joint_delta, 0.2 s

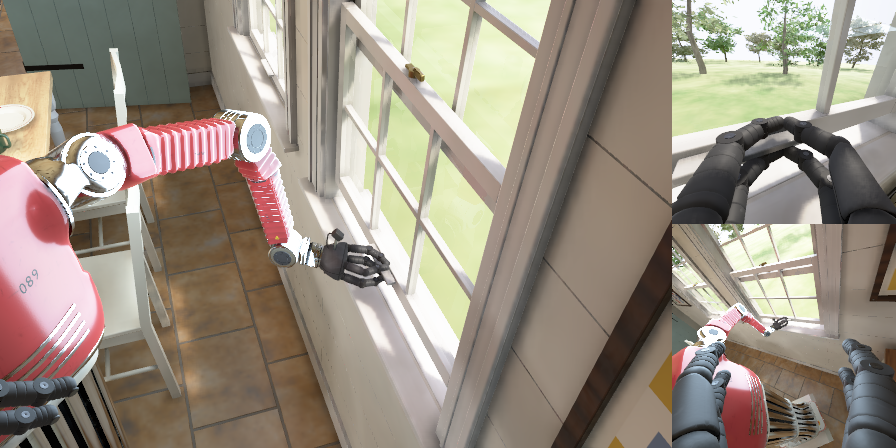R joints 80 39 -17 121 -62 90 -60, 317 -97 1655, 9 86 -51, 91 -28 -31, 126, tips 18 -74 147, 18 74 147, -18 74 147, -18 -74 147. L joints 37 75 -115 74 -65 -69 -91, 378 692 1052, 94 31 -14, 31 -95 1, 0, tips 18 6 146, 18 -7 146, -18 -6 146, -18 7 146. Torso joints 737. Camera 699 -256 2065, -32 68 -66, 89 45 3

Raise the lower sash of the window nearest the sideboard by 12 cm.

R498502503502502500499500 L526558512568482524465500t500498499i500504498m500503499r500496499
